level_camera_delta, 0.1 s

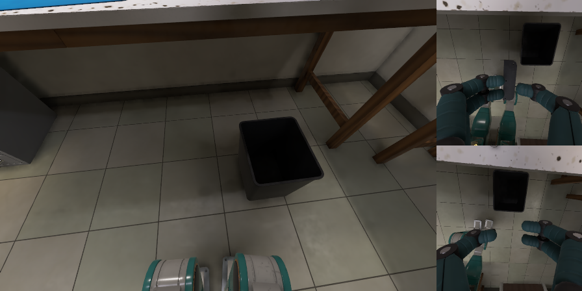R 232 29 327, 2 100 1, 97 -3 25, 35, tips 0 -27 129, 12 26 130, -12 26 130. L 36 44 288, -3 100 0, 100 3 9, 16, tips 0 19 130, 12 -14 131, -12 -15 131. Base. Head 0 57. Camera 868, 0 84 54, 100 0 0

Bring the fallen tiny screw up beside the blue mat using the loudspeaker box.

R500500500500500500501t500500500i500501500m500501500 L499500500500500500496t500499499i500501500m500501500 B526532499
